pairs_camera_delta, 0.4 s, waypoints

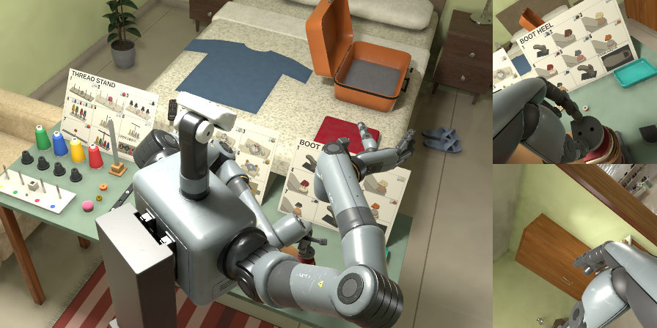R 337 -78 1261, 25 -68 68, 97 23 -13, 96, tips 17 -13 122, 29 106 123, 6 107 125, -18 107 121. L 177 257 1591, 10 76 64, -23 64 -73, 14, tips 15 -28 123, 26 -72 125, 6 -45 64, -13 -42 56. Base. Camera 1498, 6 -73 -69

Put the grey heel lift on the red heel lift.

R: position x=-1 y=-1 z=+1 rotation rx=+0.0 ry=+0.0 rz=-0.1 | L: position x=+0 y=+4 z=+5 rotation rx=+0.0 ry=+0.1 rz=-0.4 grip=-14 thumb thumb_x=+3 thumb_y=-14 thumb_z=-4 index index_x=-1 index_y=+13 index_z=-3 middle middle_x=+0 middle_y=+0 middle_z=+0 ring ring_x=+0 ring_y=+1 ring_z=+1 | base forward=+0 left=+0 turn_left=+0.0
